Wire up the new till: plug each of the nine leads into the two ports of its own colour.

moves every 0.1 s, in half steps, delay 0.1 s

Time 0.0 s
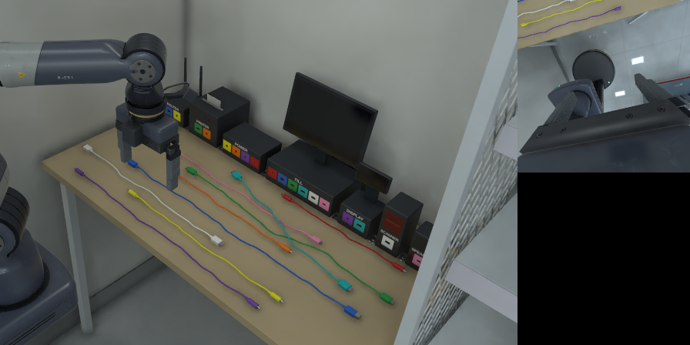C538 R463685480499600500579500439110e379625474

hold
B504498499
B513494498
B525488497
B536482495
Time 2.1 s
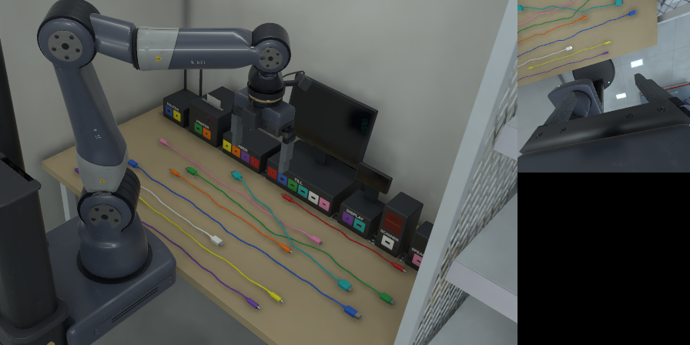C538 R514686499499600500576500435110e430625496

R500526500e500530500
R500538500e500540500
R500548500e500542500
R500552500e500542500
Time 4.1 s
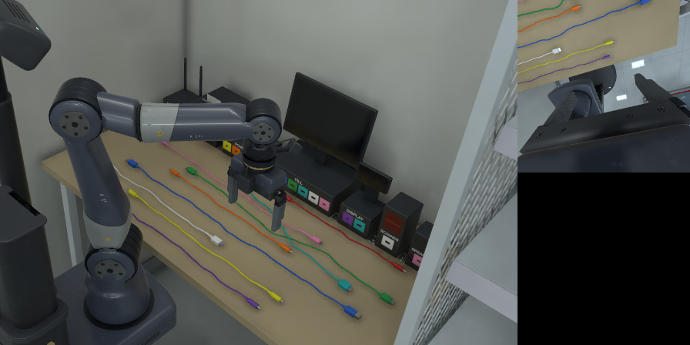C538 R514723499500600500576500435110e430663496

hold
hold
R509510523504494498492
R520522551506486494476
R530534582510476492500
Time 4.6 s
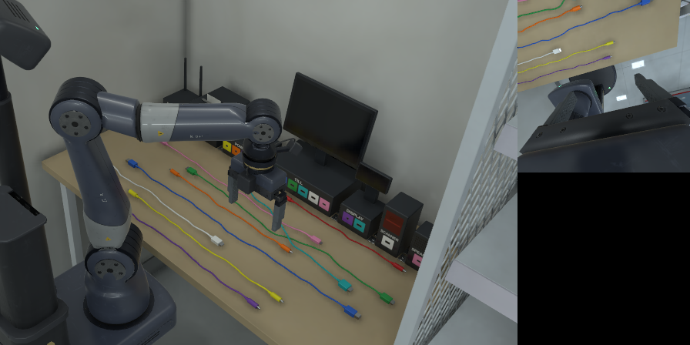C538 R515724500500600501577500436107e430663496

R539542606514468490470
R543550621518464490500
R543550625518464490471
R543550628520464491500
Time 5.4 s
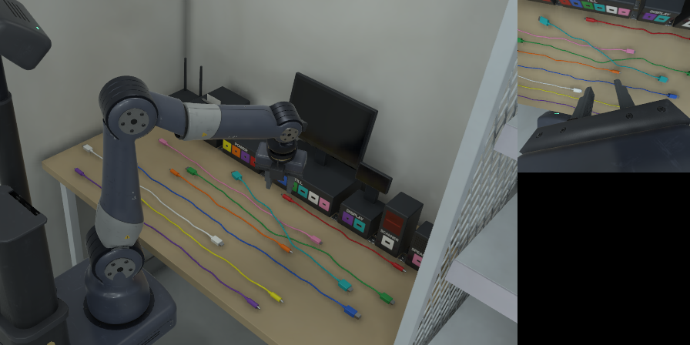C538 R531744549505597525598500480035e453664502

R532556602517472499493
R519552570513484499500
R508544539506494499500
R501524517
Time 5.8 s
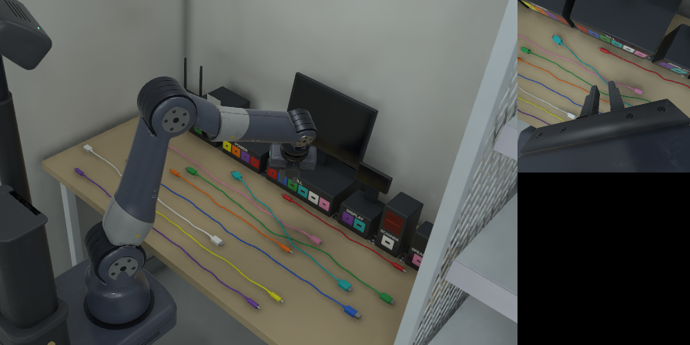C538 R537757571500593537600500500019e469669513

R501508506
hold
hold
hold
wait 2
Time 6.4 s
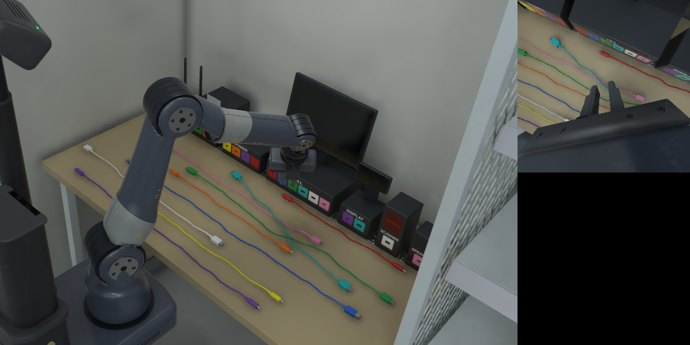C538 R537759573500593537600500500019e470669513

R499498497
hold
R499498497
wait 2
R505508508502484497500
R509520520502468494500
R515532531501450491500
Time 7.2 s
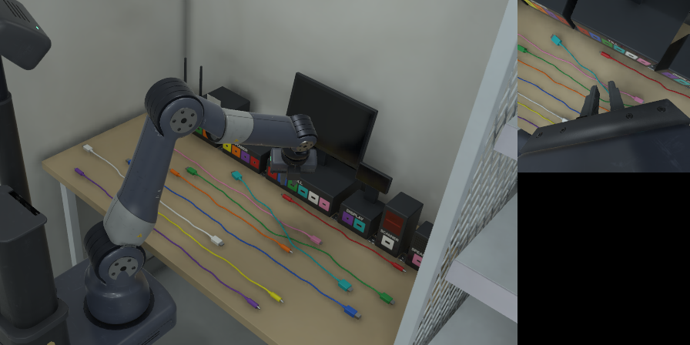C538 R538760574498593538600499508019e471670514

R521540542503436488500
R522546547506428487500
R522548547506426487500
R518550542507438490500
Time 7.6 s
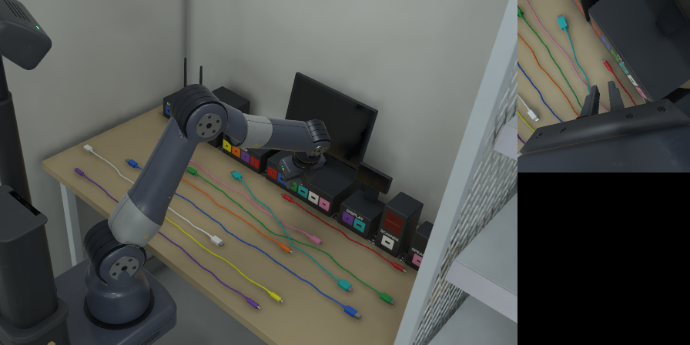C538 R543771584486592536580489559019e485680523

R511550538506452494500
R499544528505474496500
R494536517
R496520507
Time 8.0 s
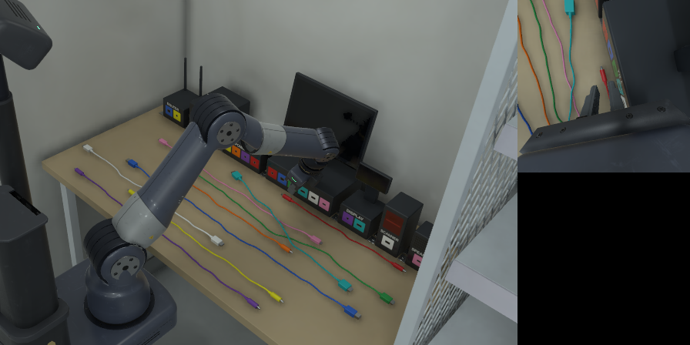C538 R544780590481591535565485575019e492686529

hold
hold
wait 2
R495512504
R492526509497500501500
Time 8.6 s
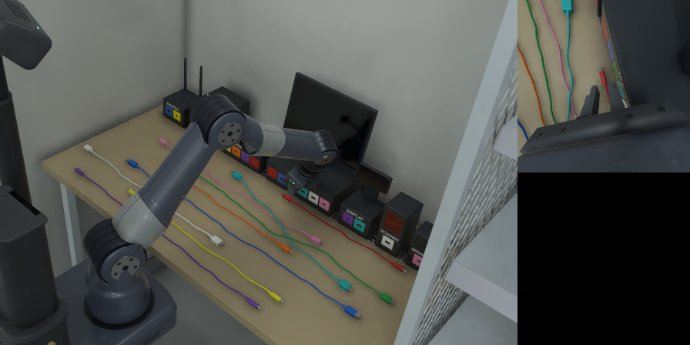C538 R543782591481591536565484574019e492687530

R490536512
R490538515
R491534513
R495524508500500500481
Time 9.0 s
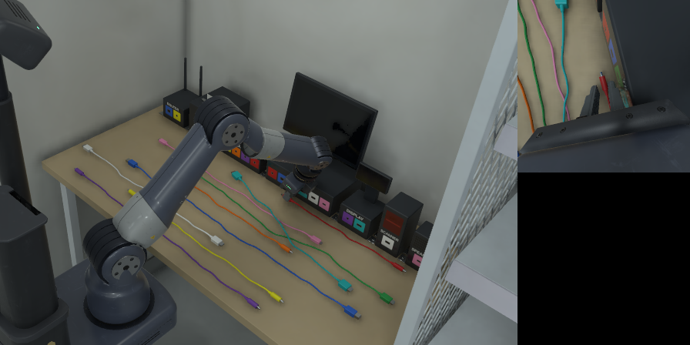C538 R541790594480592534565486575019e494690533

R496512502
hold
hold
hold
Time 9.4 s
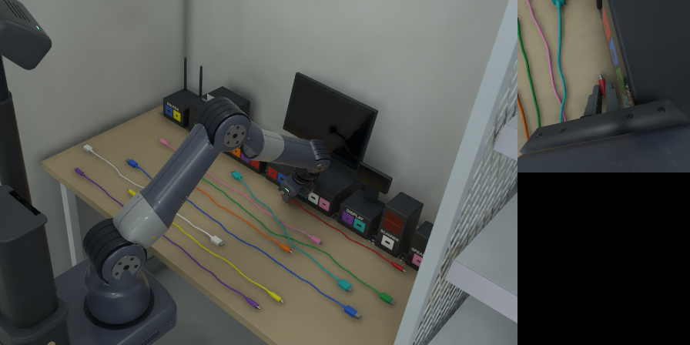C538 R541792595480592534565486575010e495691534

hold
R498478499
R497456498500502500500
R482440498500516500500
R465436499499534502500
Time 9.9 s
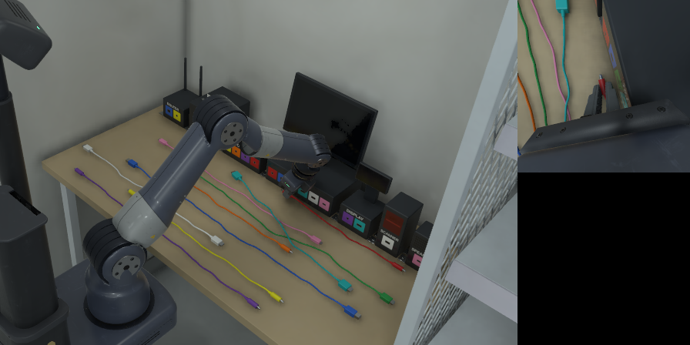C538 R540786595481592535567486573010e493689533

R444452502498552503500
R432472506497566505500
R425484509497570508500
R427486510497572508500
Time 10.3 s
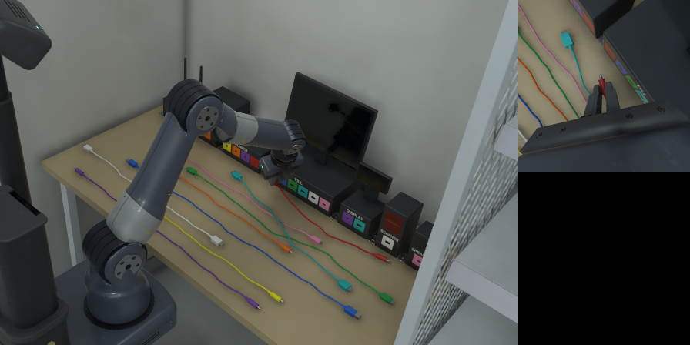C538 R528778596494592538591489541010e479678528

R433490516497572508500
R441494524500570507500
R449498534502572508500
R455502540502574508500
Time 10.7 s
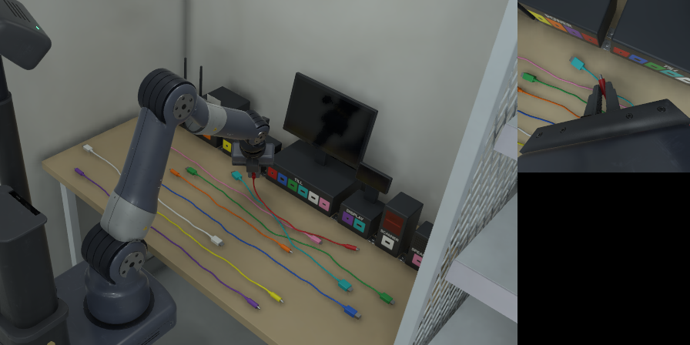C538 R514776600510593536599494489010e466672526

R461506542502570508500
R467510543503568507500
R485520545504552505500
R507532545502532504500
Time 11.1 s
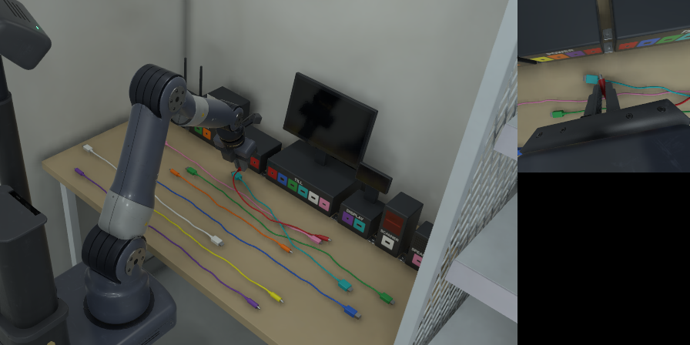C538 R506779611523593529580499440010e461673534

R519532536502516501500
R520524525
R511512512
hold
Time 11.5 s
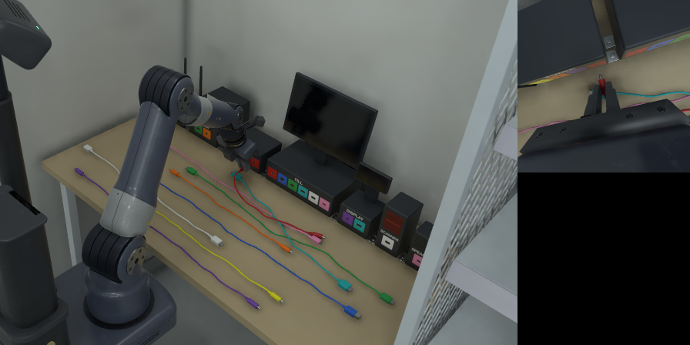C538 R510784617525593527575499434010e464678541

hold
hold
hold
R507498504
R513498513499500502500
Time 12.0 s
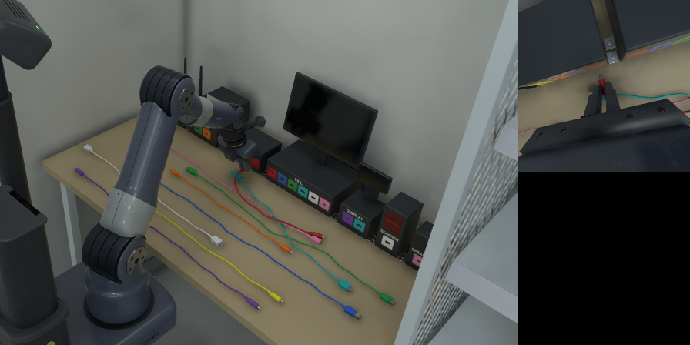C538 R510784617525593527576499435010e464678541

R514500516
R513500513503500499500
R511498512
R511498512
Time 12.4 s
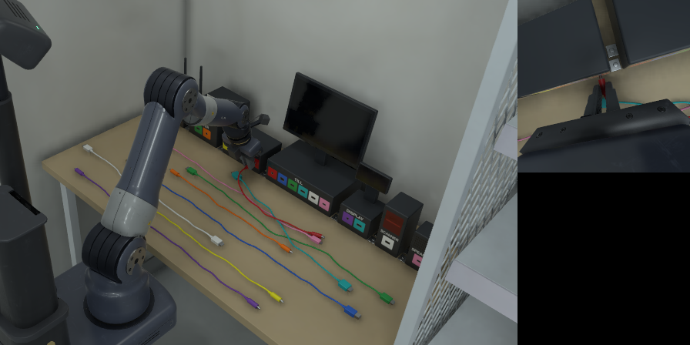C538 R513785621524593528576500435010e466680544

R515498514504500498500
R516498515
R513498513
R511498512
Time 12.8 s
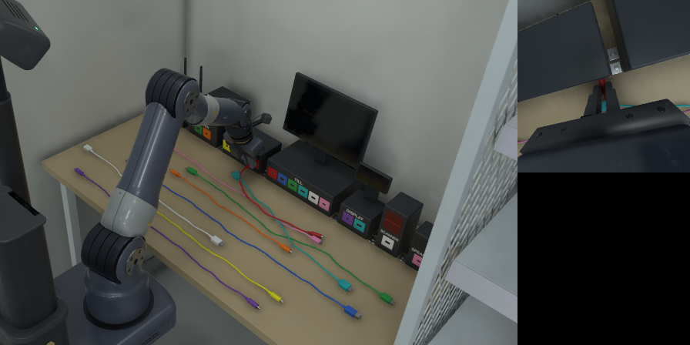C538 R514785622523593527576500435010e467681545

R503498502502502497500
R497498493501502498500
R495498492500500500500
R495498492
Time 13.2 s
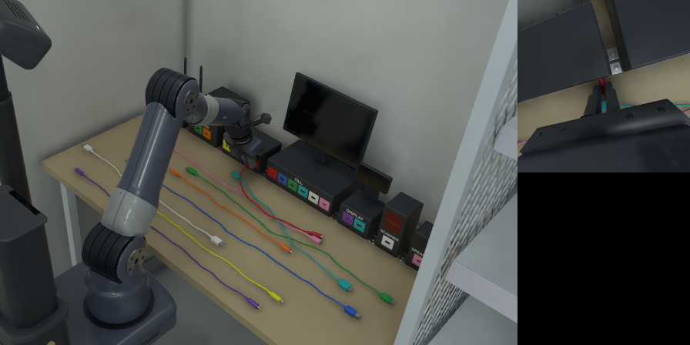C538 R514785622524593528575500434010e466681545

hold
hold
R501498498
R505498503499500502511
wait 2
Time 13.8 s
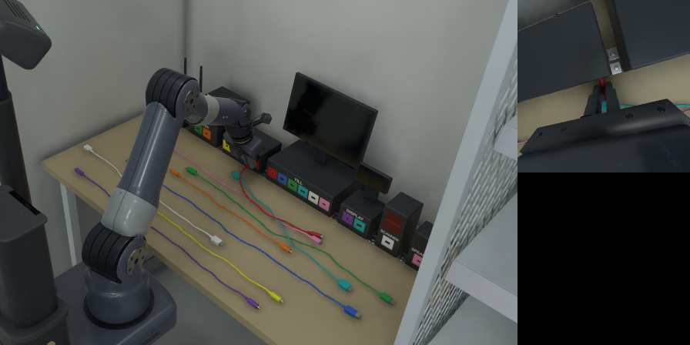C538 R514784622524593527575500434015e467681545

R501498498
R499494497
R492478490
R483458479
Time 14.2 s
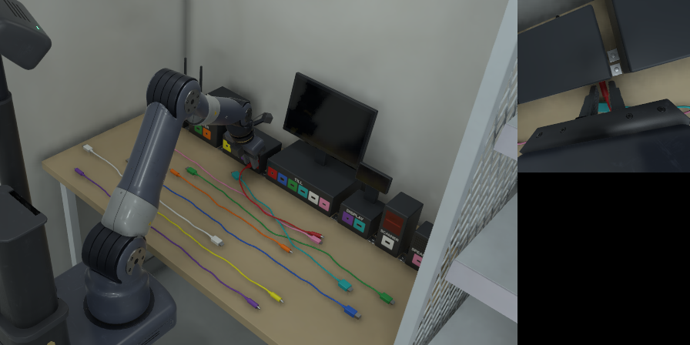C538 R514784622524593527575500434021e467681545

R471438457500504500500
R468432436500512500500
R499442428500536500500
R537460424500562500500
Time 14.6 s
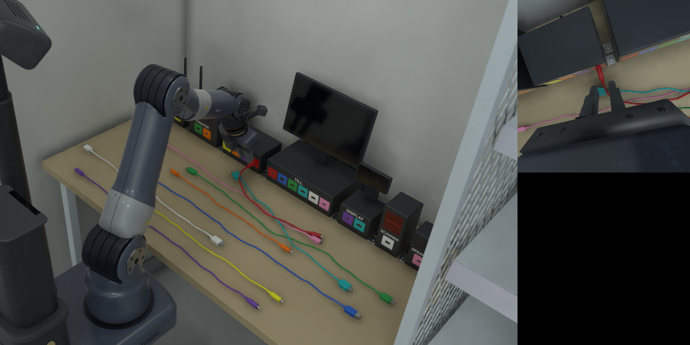C538 R509773614525593526573500431021e461674535

R560474427500572500500
R566478428500576500500
R566480431498576499500
R563478432498576499500
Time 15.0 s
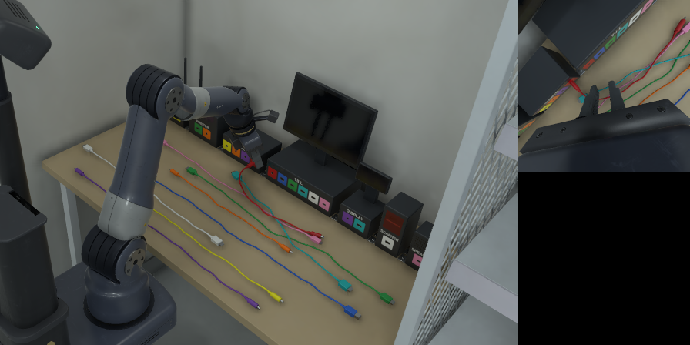C538 R520766598534593512531500405021e460671529

R562478430498574499500
R560482434498570499500
R551496443500558500500
R543510456500544500500
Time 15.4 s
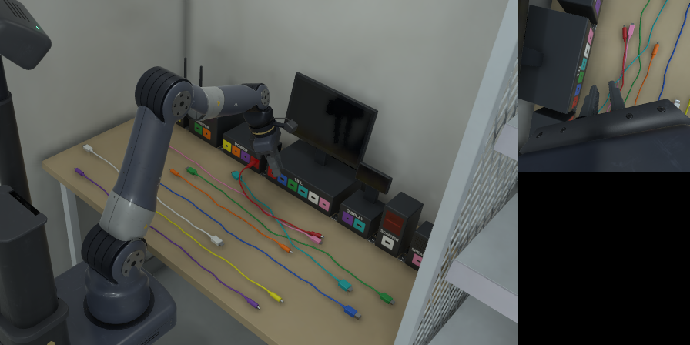C538 R533762584536593491477499403021e465672529

R529524474498522499500
R517528485498508499500
R506518494
R501506498
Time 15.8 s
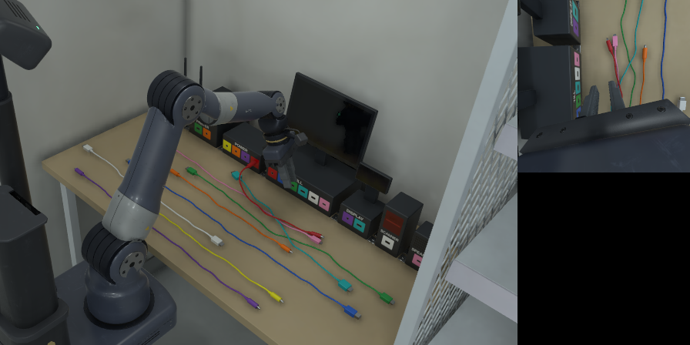C538 R540766578533593483457499410021e470675531

hold
hold
hold
R511506483501498498500
R523514465501494498500
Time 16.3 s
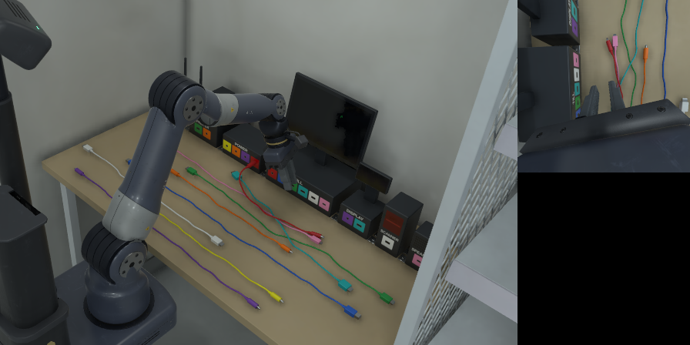C538 R541767578533593483457499410021e471675530

R538524441502492501500
R549532432502492501500
R546538439501494498500
R534542458501494498500
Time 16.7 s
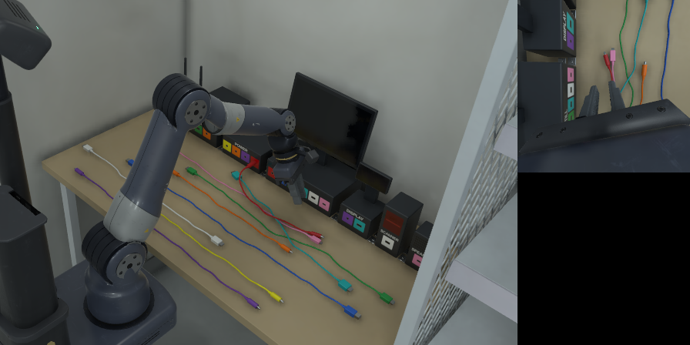C538 R548772567534593486462500408021e474675527

R522538476
R515532488
R508516495
hold
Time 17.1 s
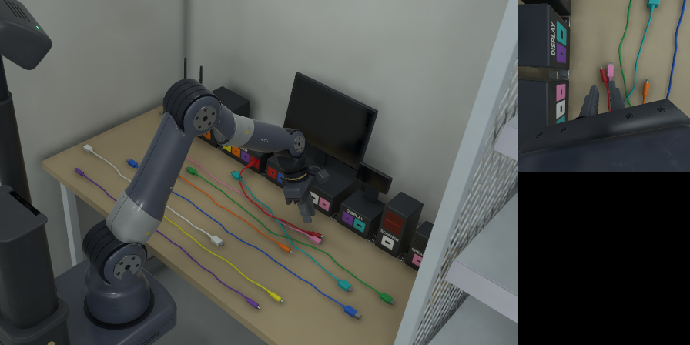C538 R554780561535593487464500407021e479677526

hold
R498498499
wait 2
R515506495
R530514491
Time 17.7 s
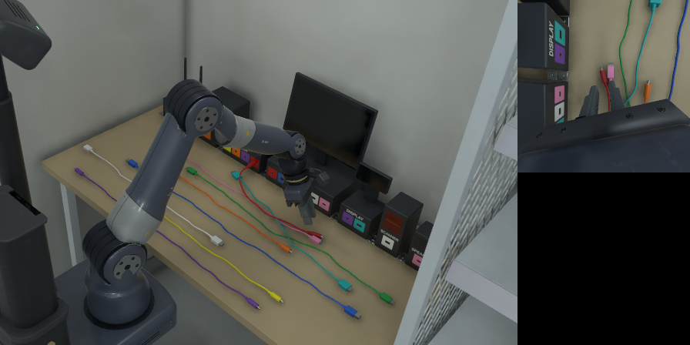C538 R554781561535593487464500407021e479677527

R545522486497502501500
R553526484
R545530486
R530530491
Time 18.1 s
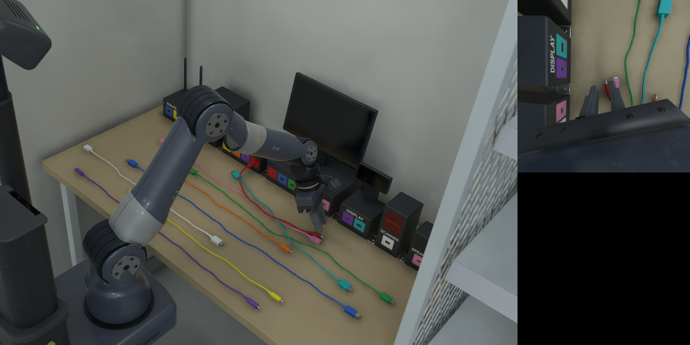C538 R563785559534593485463499407021e486682528

R515526495
R503522499
R492514502
R486504503
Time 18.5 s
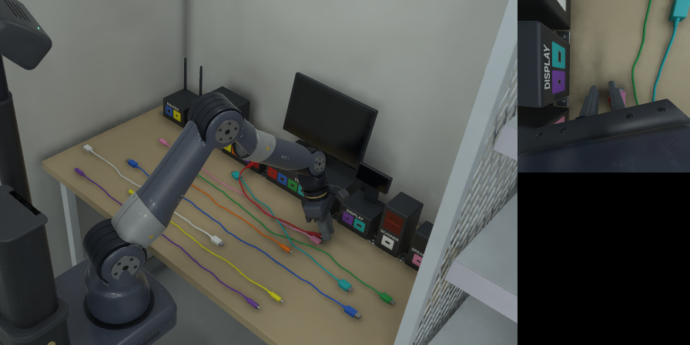C538 R568792558534593486463499407021e491686529

R487498499
R487498494
R486498496
R483498504
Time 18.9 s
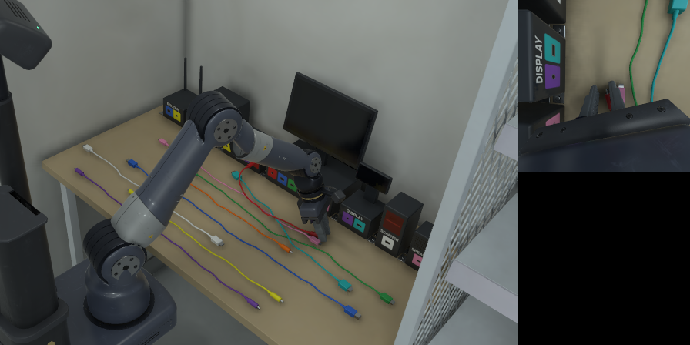C538 R565792558535593486463499407021e490685529

R481498507
R478498507
R478498507
R481500507500502500497
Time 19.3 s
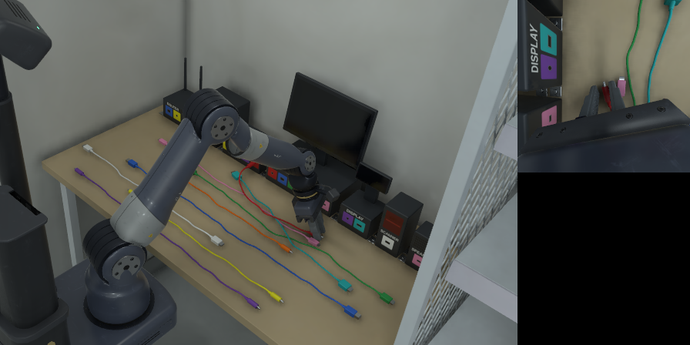C538 R561792559535593486463499407021e487683530

R489500502
R496498500500500500497
hold
R501500498500500500497
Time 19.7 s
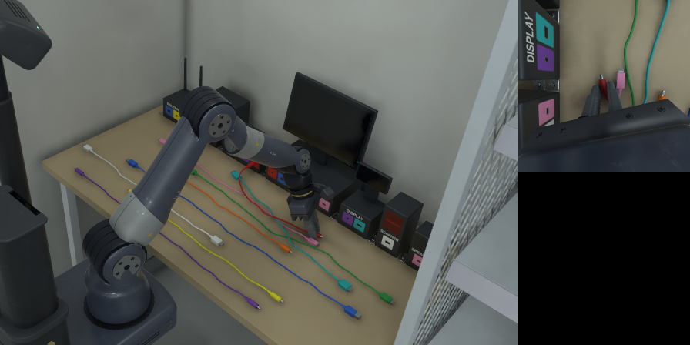C538 R559792560535593485463499407015e486683530

hold
R498498499500500500497
R498498499
hold
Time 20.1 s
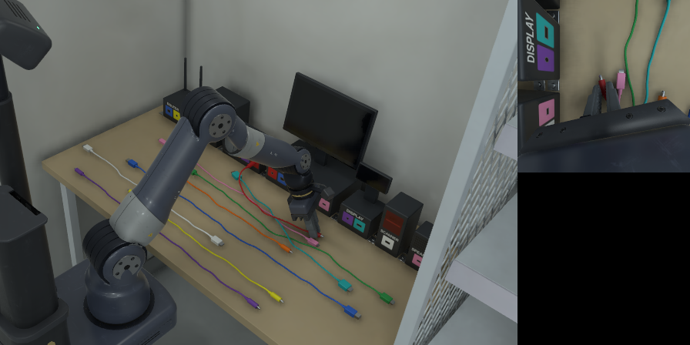C538 R559792560535593485463499407011e486683530

hold
hold
R498478499500500500497
R493456503500498500497
R480440516502486501497
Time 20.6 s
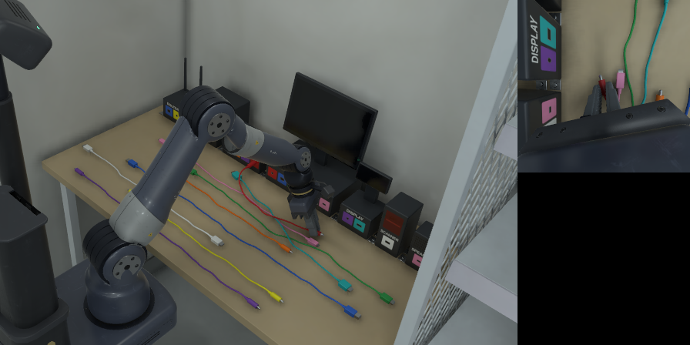C538 R559789560534593485463499407011e486682530

R460436532502470501497
R440450552500452500497
R426470566500436500497
R419484574500430500497
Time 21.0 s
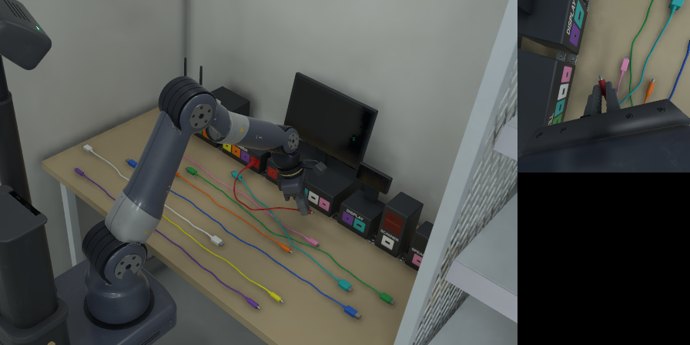C538 R549778569537593495490499401011e476676526

R421490575500430500497
R420496579502430501497
R422500580502432501500
R426506581502432501500
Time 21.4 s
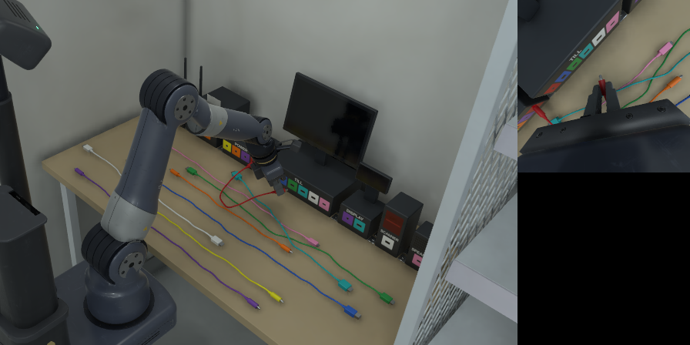C538 R531777585534593515541499409011e467672526

R434512579499436502500
R464522570499454502500
R495530559502474501500
R514532540502488501500
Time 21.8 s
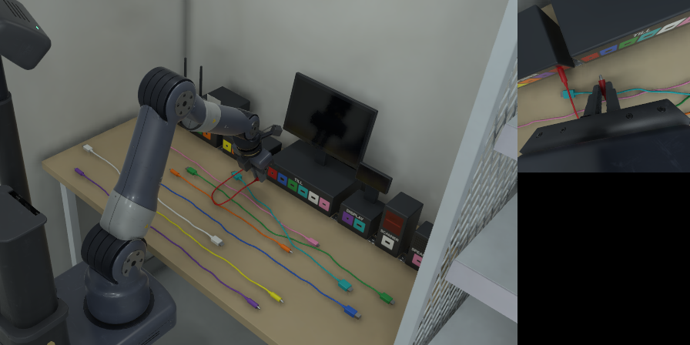C538 R521780602525593526573499432011e465673531

R517524525
R512512510
hold
hold
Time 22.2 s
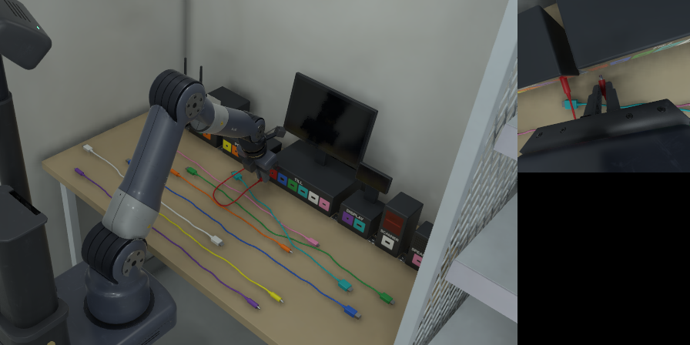C538 R523785607524593527576500435011e470678537

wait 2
R507500507501500498490
R515500517
R519500519503502499500
R515498517503502499500
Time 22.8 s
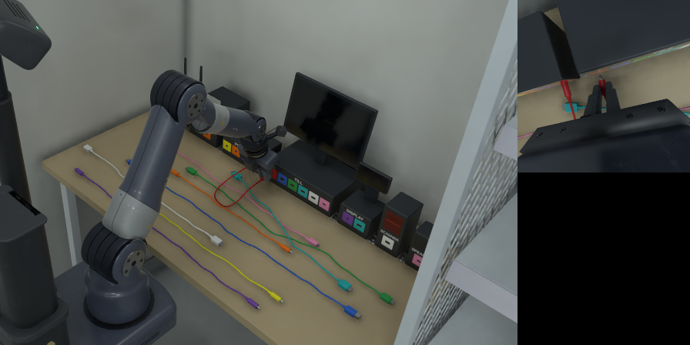C538 R525785609525593528575500434011e471679539

R515498517504500498500
R519498519
R515498514
hold
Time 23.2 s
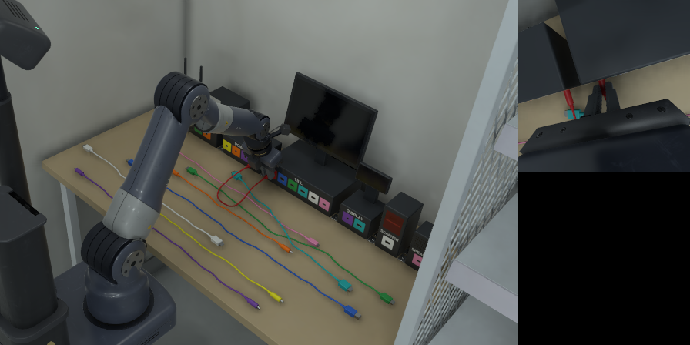C538 R527785611524593528575500434011e472680540

R504498505504500498500
R496498495501500498500
R494496494
hold
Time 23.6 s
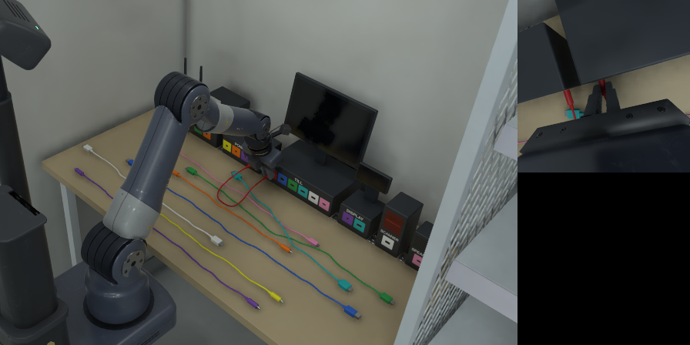C538 R527785611525593528575500434011e472680539

hold
R498496496
R498496499500500500511
hold
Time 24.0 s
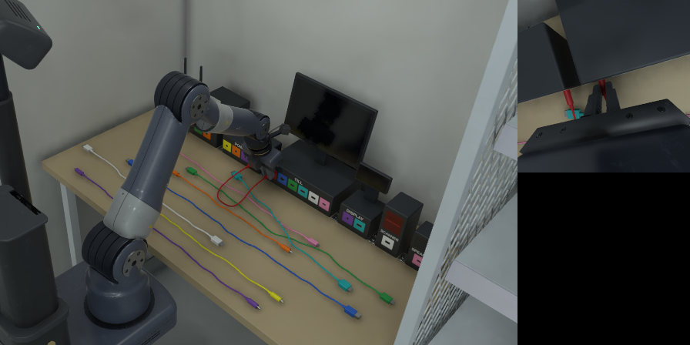C538 R527785611525593528575500434011e472680539

hold
R501500498
R499496497
R494478491
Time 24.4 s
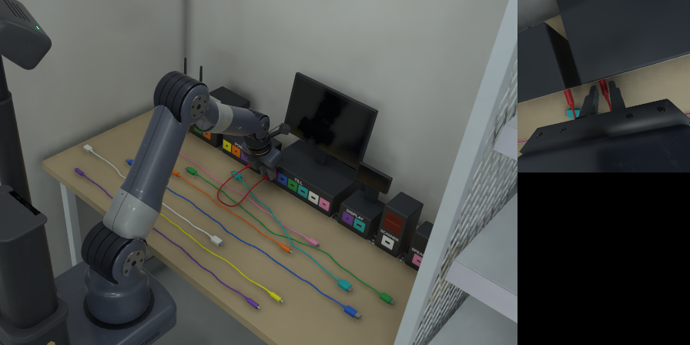C538 R527785611525593528575500434022e472680539

R486458481
R470440462499494502500
R459436445499484502500
R473456449499462502500
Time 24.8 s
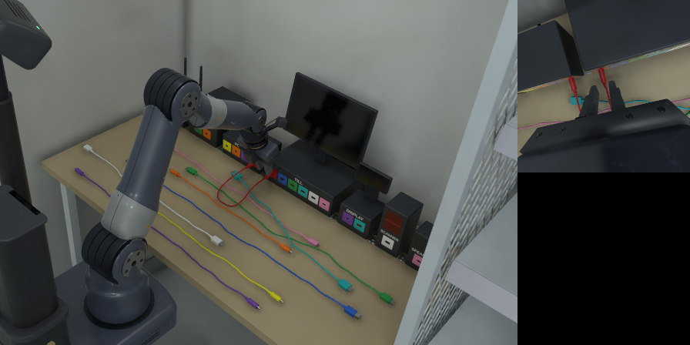C538 R522775605523593528577500437022e468675533

R493486462496440502497
R507502471493428503500
R510504473494426501500
R512506474494426501500
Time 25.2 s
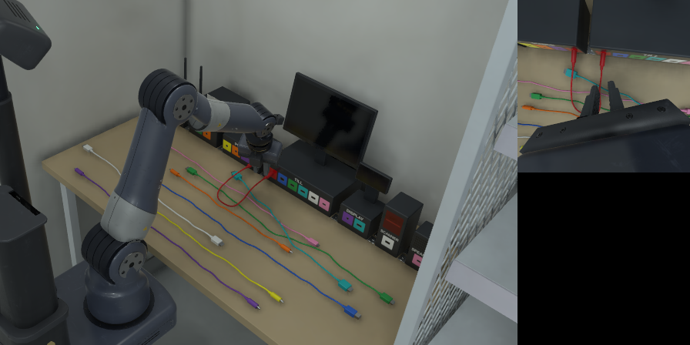C538 R521772597508594533597500476019e466671526

R513506473494426501497
R513506473494426498500
R511504472495426497500
R511506472495426497500
